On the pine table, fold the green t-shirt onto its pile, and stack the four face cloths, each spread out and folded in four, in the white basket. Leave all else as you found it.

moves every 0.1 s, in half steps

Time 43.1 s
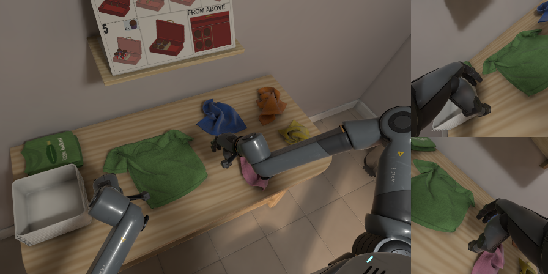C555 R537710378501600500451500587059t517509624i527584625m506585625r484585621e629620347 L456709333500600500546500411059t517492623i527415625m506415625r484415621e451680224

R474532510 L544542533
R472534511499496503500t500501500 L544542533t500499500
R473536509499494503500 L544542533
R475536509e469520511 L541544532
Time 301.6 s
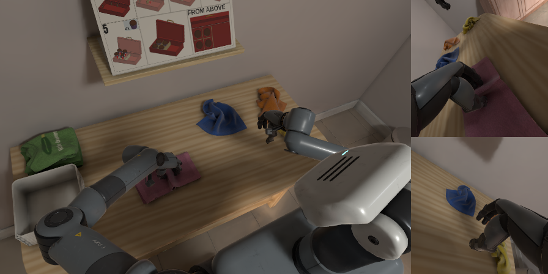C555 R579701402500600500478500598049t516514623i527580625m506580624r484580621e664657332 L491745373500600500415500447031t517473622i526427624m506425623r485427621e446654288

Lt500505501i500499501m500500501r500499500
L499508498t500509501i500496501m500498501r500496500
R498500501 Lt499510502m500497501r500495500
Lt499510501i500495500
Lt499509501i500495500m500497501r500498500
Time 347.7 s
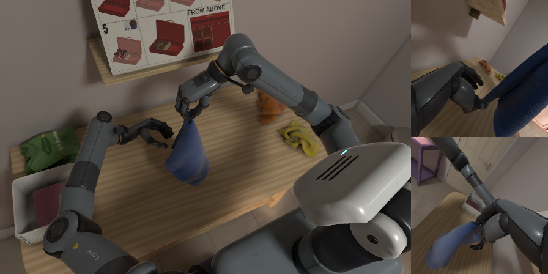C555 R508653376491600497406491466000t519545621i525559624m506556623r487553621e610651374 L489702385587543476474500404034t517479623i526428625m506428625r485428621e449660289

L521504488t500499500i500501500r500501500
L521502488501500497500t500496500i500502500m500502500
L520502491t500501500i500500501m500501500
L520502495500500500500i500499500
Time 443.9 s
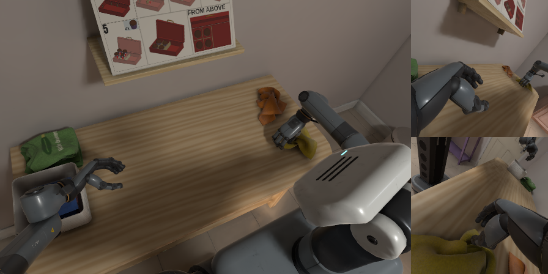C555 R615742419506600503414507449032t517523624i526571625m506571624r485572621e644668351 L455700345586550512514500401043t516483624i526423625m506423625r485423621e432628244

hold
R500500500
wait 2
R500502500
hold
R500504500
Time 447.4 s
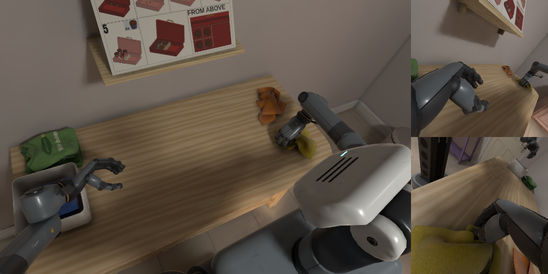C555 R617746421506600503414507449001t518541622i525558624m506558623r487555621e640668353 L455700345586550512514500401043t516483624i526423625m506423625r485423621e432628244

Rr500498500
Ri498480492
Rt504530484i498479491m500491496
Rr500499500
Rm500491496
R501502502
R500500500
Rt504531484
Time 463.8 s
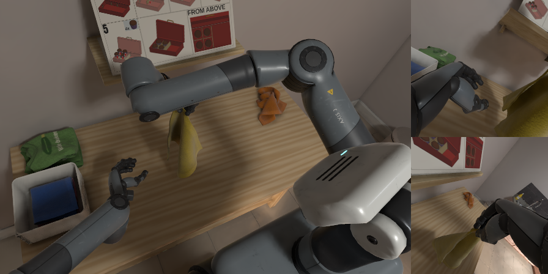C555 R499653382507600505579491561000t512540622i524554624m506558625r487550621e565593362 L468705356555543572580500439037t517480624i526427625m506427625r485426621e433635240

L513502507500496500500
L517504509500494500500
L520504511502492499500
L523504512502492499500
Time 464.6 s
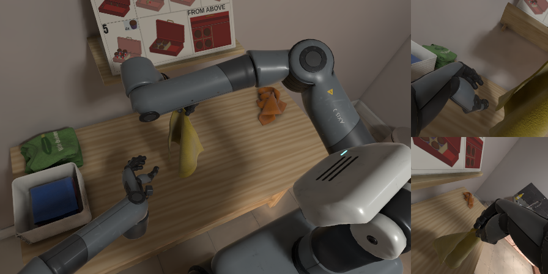C555 R499653382507600505579491561000t512540622i524554624m506558625r487550621e565593362 L477707361547542578586500449037t517480624i526427625m506427625r485426621e433643248

L528506516500490500500
L528506516500490500500
L527506515500490500500
L525504516500490500500
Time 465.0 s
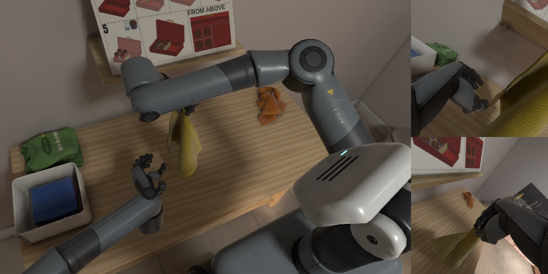C555 R499653382507600505579491561000t512540622i524554624m506558625r487550621e565593362 L482708364541542581589500455037t517480624i526427625m506427625r485426621e435650254

L524504514500490500500
L522504518500492500500
L520504519500492500500
L516504521500492500500
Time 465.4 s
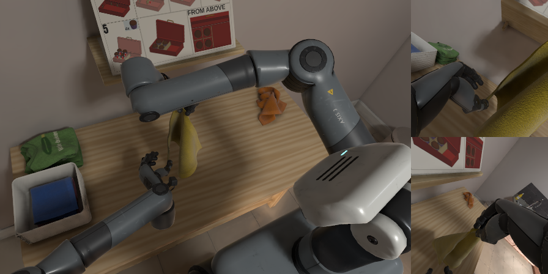C555 R499653382507600505579491561000t512540622i524554624m506558625r487550621e565593362 L487709368535542584592500461037t517480624i526427625m506427625r485426621e437656260

L516502523500492500500
L512502525500492500500
L512502525500494500500e512514530
L508504523500494500500e511512528
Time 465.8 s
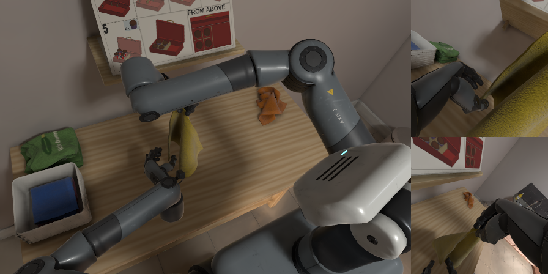C555 R499653382507600505579491561000t512540622i524554624m506558625r487550621e565593362 L489710374531542585594500466037t517480624i526427625m506427625r485426621e440661266

L507504521500494500500
L505502520500494500500
L504500519500496500500
L501502518500496500500
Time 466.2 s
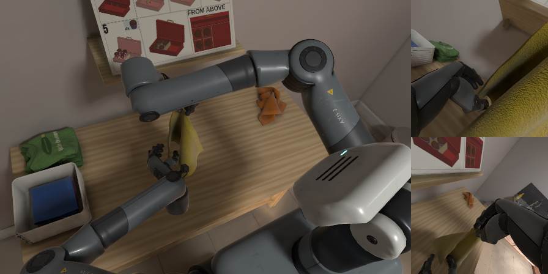C555 R499653382507600505579491561000t512540622i524554624m506558625r487550621e565593362 L490710378527542587595500470037t517480624i526427625m506427625r485426621e442663270

L500502516500496500500
L500502516500496500500
L502502515500496500500
L500500512
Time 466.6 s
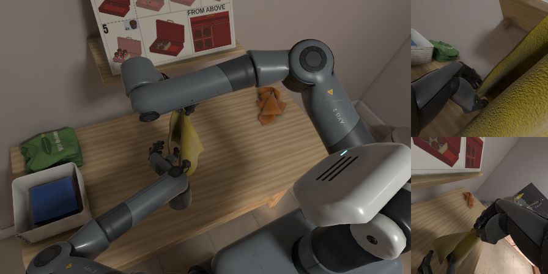C555 R499653382507600505579491561000t512540622i524554624m506558625r487550621e565593362 L490711382524542587596500473037t517480624i526427625m506427625r485426621e444665273

L500500509
hold
hold
hold
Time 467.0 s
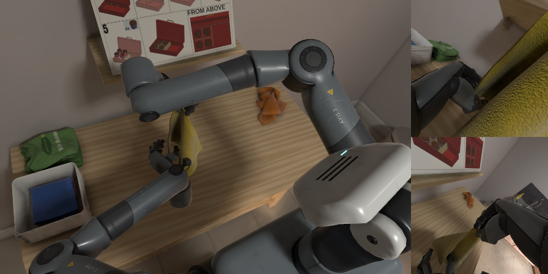C555 R499653382507600505579491561000t512540622i524554624m506558625r487550621e565593362 L490711383524542587596500473037t517480624i526427625m506427625r485426621e445666274

hold
hold
hold
hold
L500500500500498500500t500498500i500501500m500501500r500502500
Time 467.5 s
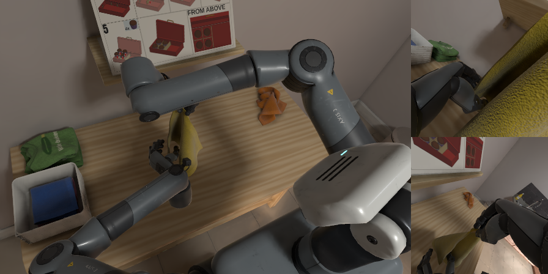C555 R499653382507600505579491561000t512540622i524554624m506558625r487550621e565593362 L490711383524542587596500473037t517480624i526427625m506427625r485426621e445665274

L499498498500496500500t501492498i500505499m500502499r500505500
L501498497500496500500t500496500i500504500m500504500
L502500496500496500500t501491498i500505499m500503499r500505500
L502500496500496500500t499502501i500500501m500501501r500502500
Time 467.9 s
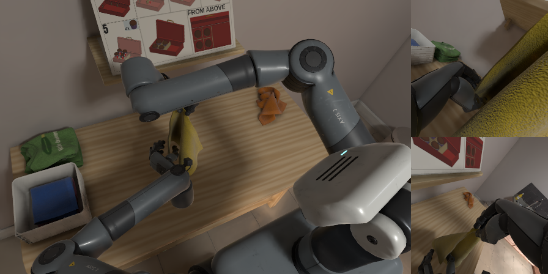C555 R499653382507600505579491561000t512540622i524554624m506558625r487550621e565593362 L490711382521542588597500476025t517473623i525432624m506430624r486432621e446666274

L502498496500494500500t500498500i500504500m500504500r500505500
L502498496500494500500t499500501
L504500495500494500500t500497501i500505500m500505500r500505500
L502500496500494500500t500497500i500504500m500505500r500505500
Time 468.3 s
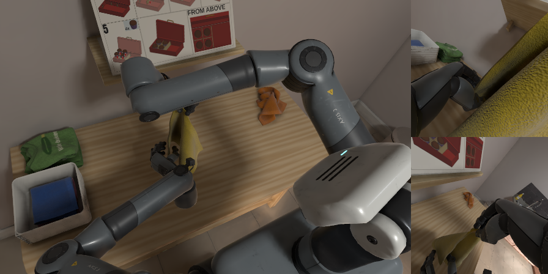C555 R499653382507600505579491561000t512540622i524554624m506558625r487550621e565593362 L491711382518542589598500481021t517472624i525435625m506434624r486437621e447668275

L502500496500494500500t500496500i500504500m500505500r500505500
L502498496500494500500t500495500i500505500m500505500r500505500
L502498496500496500500i500505500m500505500r500505500e507512496
L502498496500496500500t500496500i500505500m500505500r500505500e508516491
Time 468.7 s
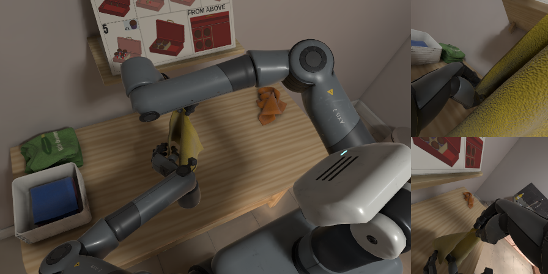C555 R499653382507600505579491561000t512540622i524554624m506558625r487550621e565593362 L491711381514542590599500484010t517467624i525441625m506441625r487443621e448670275

Lt500495500i500505500m500505500r500506500e508516491
L502500499500498500500t500495500i500505500m500505500r501506500
L502500499500498500500t500495500i500505500m500505500r501506500
Lt500495500i499506500m500505500r500505500
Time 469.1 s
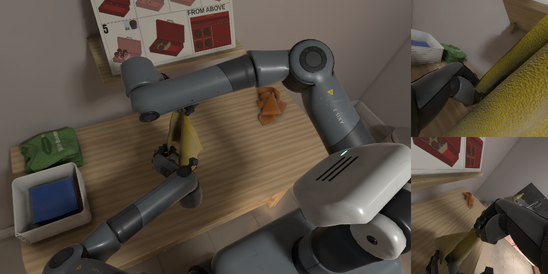C555 R499653382507600505579491561000t512540622i524554624m506558625r487550621e565593362 L491710381513542590599500486002t517464624i524445625m506446625r487450621e449672274

Lt500494499i499506499m500506499
Li499507498m500506499
Lt501484495i499510497m500505498
Lt503469488i499516493m500509495
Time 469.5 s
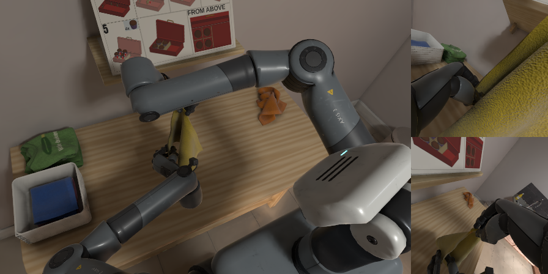C555 R499653382507600505579491561000t512540622i524554624m506558625r487550621e565593362 L491710381513542590599500486000t517465625i524449625m506448626r487452621e449672274

Lt506457479i498523489m500512493
Lt506458478i498525488
hold
hold
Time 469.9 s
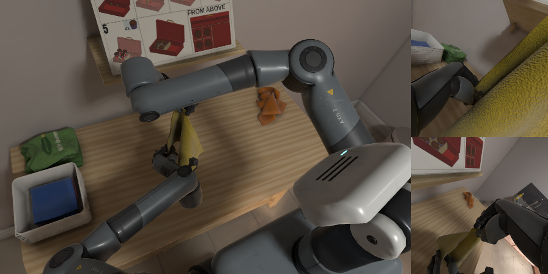C555 R499653382507600505579491561000t512540622i524554624m506558625r487550621e565593362 L491710381513542590599500486000t516463625i524448625m506448625r487452621e449672274

hold
Lm500513493
hold
hold
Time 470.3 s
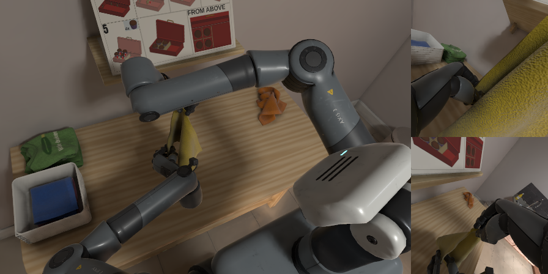C555 R499653382507600505579491561000t512540622i524554624m506558625r487550621e565593362 L491710381513542590599500486000t516463625i524448625m506448625r487452621e449672274

hold
hold
hold
hold
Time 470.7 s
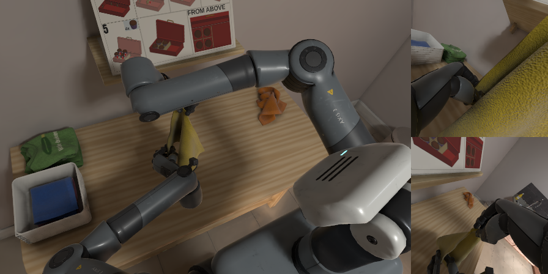C555 R499653382507600505579491561000t512540622i524554624m506558625r487550621e565593362 L491710381513542590599500486000t516463625i524448625m506448625r487452621e449672274

hold
hold
hold
hold
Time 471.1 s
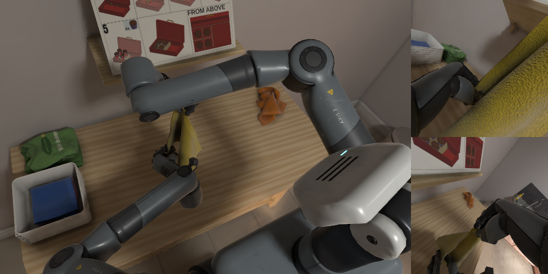C555 R499653382507600505579491561000t512540622i524554624m506558625r487550621e565593362 L491710381513542590599500486000t516463625i524448625m506448625r487452621e449672274

hold
hold
hold
hold
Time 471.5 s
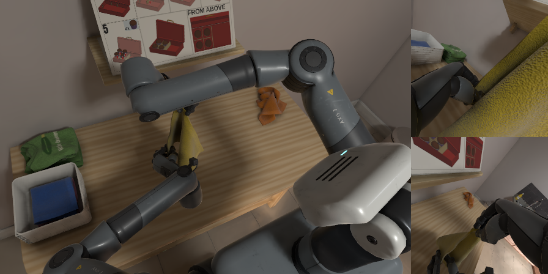C555 R499653382507600505579491561000t512540622i524554624m506558625r487550621e565593362 L491710381513542590599500486000t516463625i524448625m506448625r487452621e449672274

hold
R502500499500498500500e502492496 L496498498500506500500
R503502498501494502500e506484494 L495496496501512502500
R505500497501490502500e511480496 L494494494502518503500
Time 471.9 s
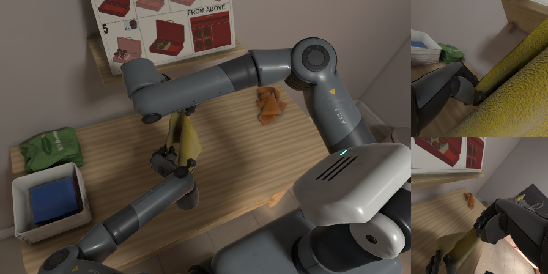C555 R499653382506600506577491564000t512540622i524554624m506558625r487550621e565592362 L491710380518542589598501480000t517463625i524448625m506448625r487452621e448670272

R506502499501490502500 L493492492502520503500
R506502499501490502500e514480497 L493492492504524502500
R507504501499488503500 L493492492504526502500
R507502501499486503500e521484500 L491490492504528502500
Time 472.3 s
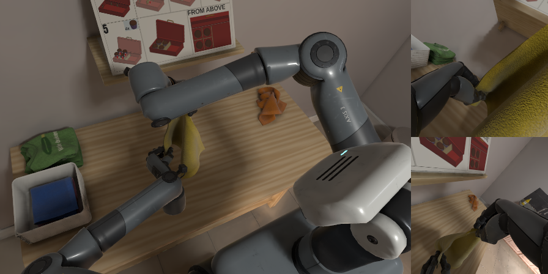C555 R500654382504600507571492570000t512540622i524554624m506558625r487550621e568588362 L490708378532540586593503463000t517463625i524448625m506448625r487452621e442664267

R508502498499484503500 L491488492504530502500
R508502498500484504500 L489488493505532504500
R509504500500484504500 L489488493505534504500
R510504501500484504500 L491488492504534502500
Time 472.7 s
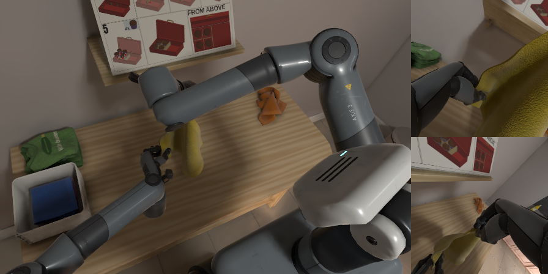C555 R502654382500600507562494578000t512540622i524554624m506558625r487550621e573586363 L488706376551539577581507442000t517463625i524448625m506448625r487452621e437656261

R511504499499482503500 L491488492504534502500
R510504497499482503500 L489488493506536503500
R511504499500482504500 L488486491505536502500
R511504499500482504500 L490488490505534502500
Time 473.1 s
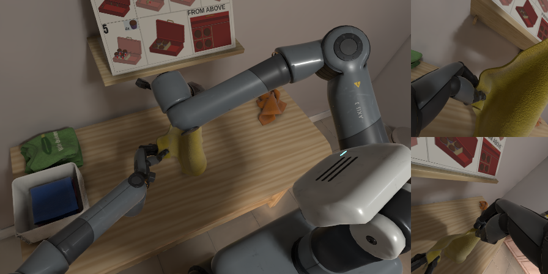C555 R504655381497600508551495586000t512540622i524554624m506558625r487550621e579585365 L486703374569537562564511423000t517463625i524448625m506448625r487452621e434650255

R511504499499480503500 L490486490505534502500
R511506499499480503500 L491488489504532500500
R511506499498482505500 L491488492504530500500
R510506497498482505500 L491488492504528500500
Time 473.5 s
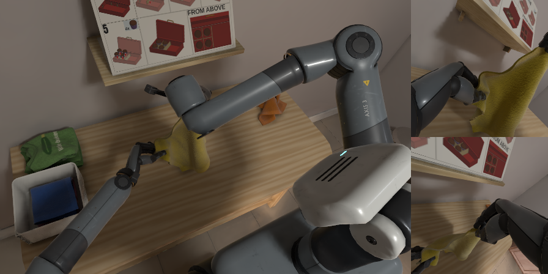C555 R506657381493600506538497592000t512540622i524554624m506558625r487550621e586586366 L485700372582535546544514411000t516463625i524448625m506448625r487452621e436655248

R510504497498480504500 L489488488504526500500
R511506499498482504500e531496503 L489488488504524500500
R511506499498482505500 L489486488504522500500
R509506500500482504500 L491486489503518501500
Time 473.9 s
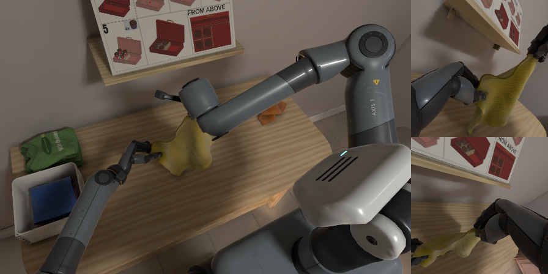C555 R508658381489599504524499597000t513540622i524554624m506558625r487550621e593585367 L482697368588534532528516405000t516463625i524448625m506448625r487452621e442667243

R511506499498482504500 L494486490502514499500
R511506499498484504500 L493486488502510499500
R510506497498486504500 L493486488502506499500
R510508497498484504500 L492486486499504503500
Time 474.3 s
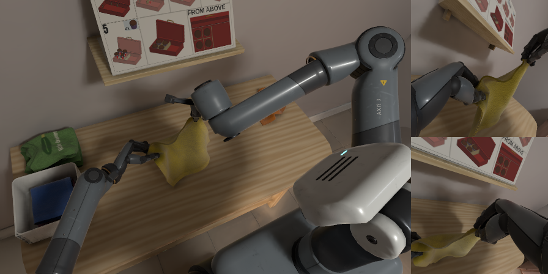C555 R510659380486599501513500599000t513540622i524554624m506558625r487550621e600587369 L481695366590534527522517404000t516463625i524448625m506448625r487452621e443668243

R510508497498484504500 L492486486497500506500
R510510497498486504500 L492484486495498512500
R510510497498486504500 L493482488493496516500
R510512497498486504500 L493482488489496520500
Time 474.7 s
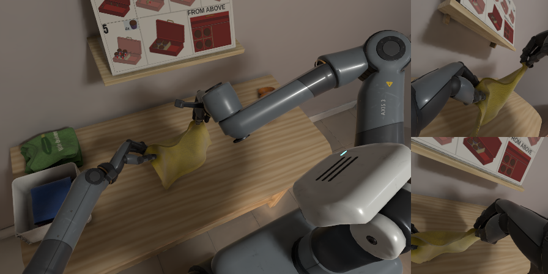C555 R512661379483599498502502600000t513540622i524554624m506558625r487550621e606589369 L479692363586544527523515404000t516463625i524448625m506448625r487452621e439659240

R510512497498486505500 L494482485486494524500e465394499
R510512497498484505500 L494482485485494527500
R510514497498484504500 L494482485484494528500
R510514497498488504500 L494482485484494528500
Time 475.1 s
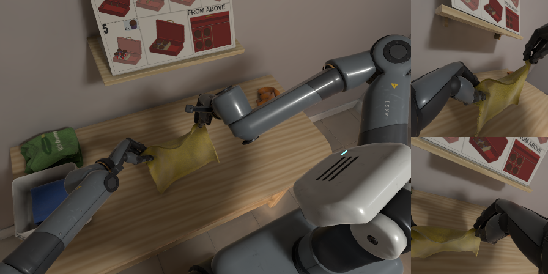C555 R514664379481598495490503599000t513540622i524554624m506558625r487550621e612591370 L477689360574563524524508403000t516463625i524448625m506448625r487452621e433635241

R509512495498488504500 L495480487485494527500
R508512493497488502500 L497482486484494525500
R509512495497488502500 L497484486485494527500e503478494
R509512495498488504500 L493486488485494527500e502484496
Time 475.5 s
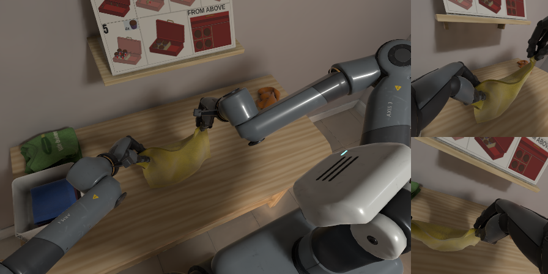C555 R515667378480598492481505598000t513540622i524554624m506558625r487550621e617593370 L475686356559579519528503404000t516463625i524448625m506448625r487452621e433625239

R507512496498488504500 L497486490486496524500e501490497
R507512496497488502500 L497488490486496524500e500492500
R507510496498488501500 L497488490488494523500e500490504
R507510496498488501500 L499490489488494523500
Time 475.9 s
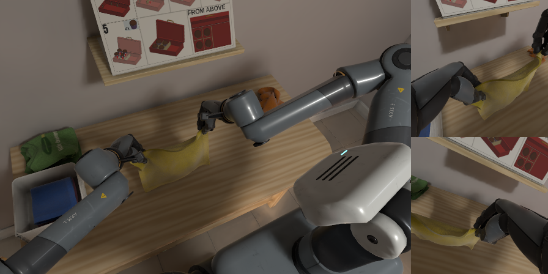C555 R517669377479597488473506596000t513540622i524554624m506558625r487550621e621595369 L474683354543589513532498405000t516463625i524448625m506448625r487452621e433622239

R506510494498488501500 L499490489488494523500
R508510493497490502500 L499490489488494523500
R507510496497490502500 L499490489487494521500
R507510496498488501500 L500492491487492521500
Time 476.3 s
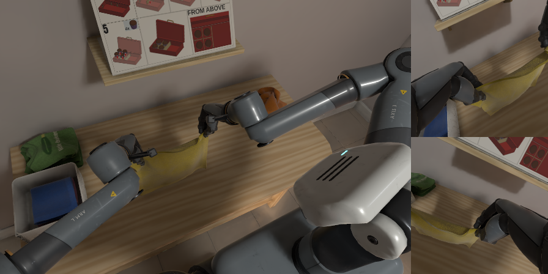C555 R518672376479597485465507593000t513540622i524554624m506558625r487550621e624597369 L472681351527596506537495407000t516463625i524448625m506448625r487452621e432622242

R506510494498488501500 L500492491487492521500
R506510494498490501500 L500492491488494519500
R504510495498492501500 L500492491488494519500
R504508495498492501500 L501494493489494518500
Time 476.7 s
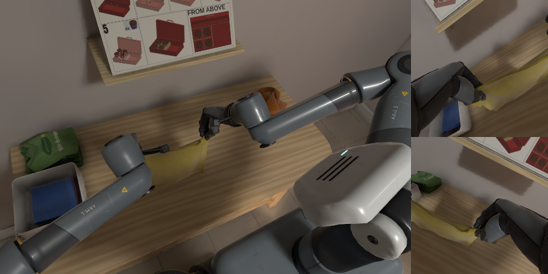C555 R519674374480596482458508590000t513540623i524554624m506558625r487550621e627599369 L472680349513599498543493410000t516463625i524448625m506448625r487452621e432622247

R505506497498492501500 L499496494490494515500
R503506498498494501500e504496495 L500496496491496512500
R503504498497496499500 L500496496492496509500
hold
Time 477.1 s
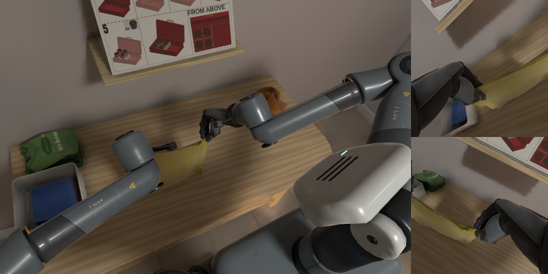C555 R520675374481596480454509588000t513540623i524554624m506558625r487550621e628598368 L471679348505600493546491412000t516463625i524448625m506448625r487452621e431623252

R502500499500498500500
hold
hold
hold
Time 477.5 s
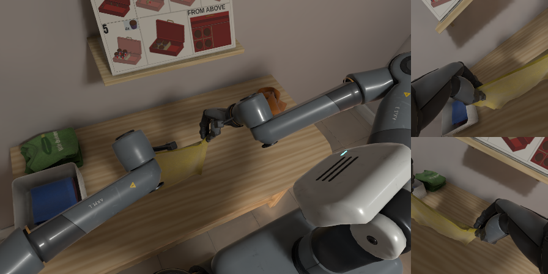C555 R520675374481596480454509588000t513540623i524554624m506558625r487550621e628598368 L471679348505600492546491412000t516463625i524448625m506448625r487452621e431623252

hold
hold
R500500500
hold
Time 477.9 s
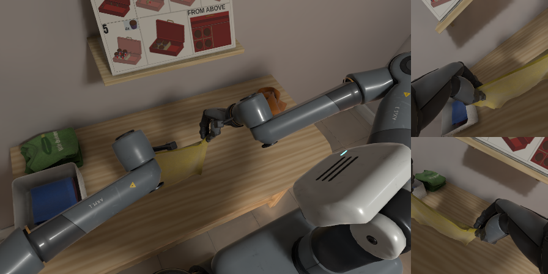C555 R520675374481596480454509588000t513540623i524554624m506558625r487550621e628598368 L471679348505600492546491412000t516463625i524448625m506448625r487452621e431623252

hold
hold
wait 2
R500504500502500499500 L500504500
R498510501 L501510502499500503500
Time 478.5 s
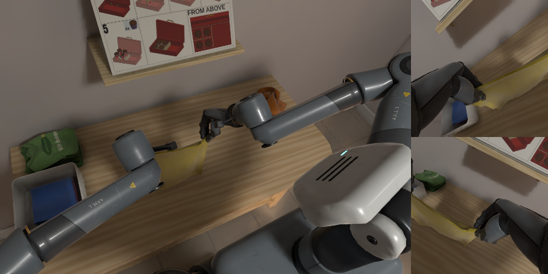C555 R520675374481596481454508588000t513540623i524554624m506558625r487550621e628599368 L471679348505600492546491412000t516463625i524448625m506448625r487452621e431624252

R499516503501500497500 L502516503
R498518504502500496500 L500520504
R497520502502500496500 L501522506
R497522502501500497500 L501522506
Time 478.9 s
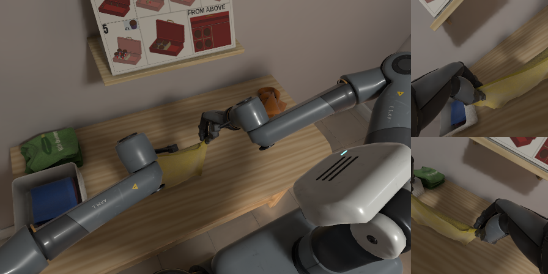C555 R520679374483597482454508588000t513540623i524554624m506558625r487550621e625600370 L472684349503600492546491412000t516463625i524448625m506448625r487452621e431626254

R498522504501500497500 L498524505
R497524506 L498526505
R494526510 L497526511e500508512
R492530514 L493528516
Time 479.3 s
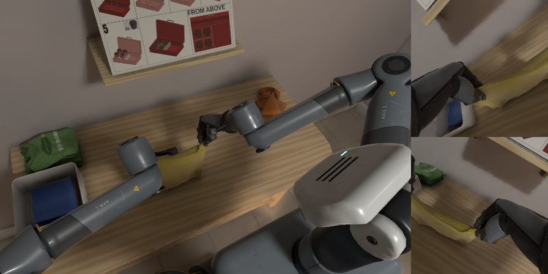C555 R519685376484597482454509588000t513540623i524554624m506558625r487550621e623603372 L471689351504600492546491412000t516463625i524448625m506448625r487452621e431629256

R488532523 L489530520
R484536529e477510513 L485534527
R482540533e476514514 L483536530499500498500
R481540536499500498500 L482538533
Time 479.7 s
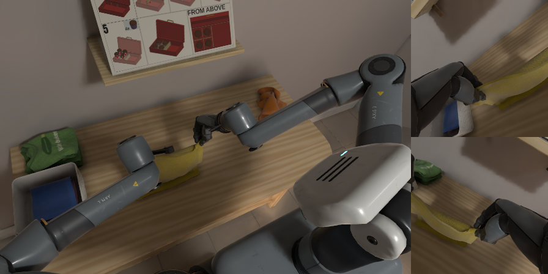C555 R516692382484597482454509588000t513540623i524554624m506558625r487550621e618606374 L468696356504600491546491412000t516463625i524448625m506448625r487452621e432633260

R481540536 L482538533
R480538537498500501500 L483536535500500500500
R481540536 L482538533
R482540538500500500500 L482538533
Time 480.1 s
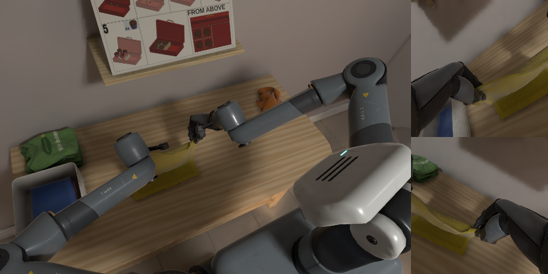C555 R511701390485597480454511588000t513540623i524554624m506558625r487550621e612612377 L464705364504599491546490412000t516463625i524448625m506448625r487452621e433638265

R480542539 L481538536500500500500
R479544540500500500500e465524508 L480540539
R477542541 L480540537498500501500
R478542542500500500500 L480540537
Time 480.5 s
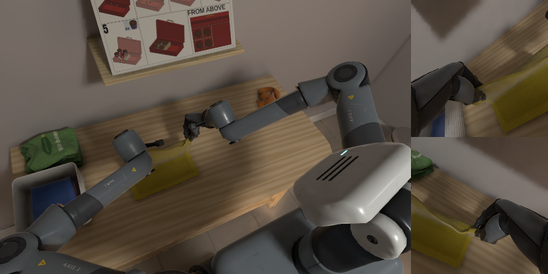C555 R507711398485597480454511588000t513540623i524554624m506558625r487550621e605617379 L460714372504599490546489412000t516463625i524448625m506448625r487452621e435643272

R480542541 L480538539500500500500
R480540541500500500500 L480536539
R479536540500500500500 L481534536
R481536536 L482532533499500498500
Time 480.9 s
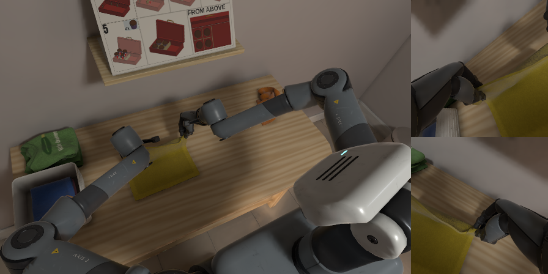C555 R502720407486597479454512588000t513540623i524554624m506558625r487550621e597624379 L456722380505599489546488412000t516463625i524448625m506448625r487452621e439648278

R481534536500500500500e462522498 L482530533
R483532535 L482530533
R481530536 L482528533e518510531
R482530533 L483528530e520508535
